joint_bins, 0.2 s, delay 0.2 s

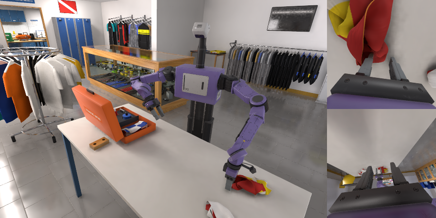R joints 51 64 124 123 -61 -75 -15, 431 -116 218, 6 64 -76, -100 9 0, 50. L joints 83 49 65 63 -60 -71 -61, 570 408 15, 0 0 -100, 100 -6 0, 46. Torso joints 826. Base. Camera 1385 456 776, -79 -45 -41, -51 86 2

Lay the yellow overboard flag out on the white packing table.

128 128 128 128 128 128 128 135 128 128 128 128 128 128 128 87 128 128 128 128
